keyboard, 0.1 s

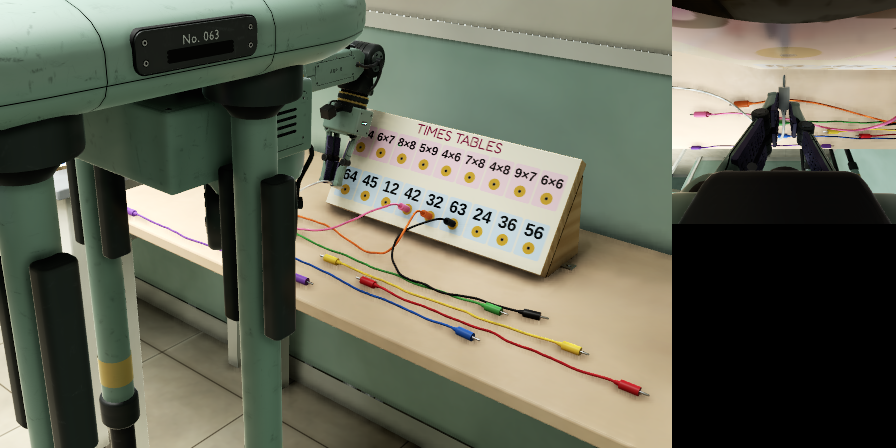R 12 546 1487, -21 94 -26, 77 0 -63, 13. Base. Camera 636, 1 40 92, 100 -3 0

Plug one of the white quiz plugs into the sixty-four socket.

> d1 f1 w1 x13
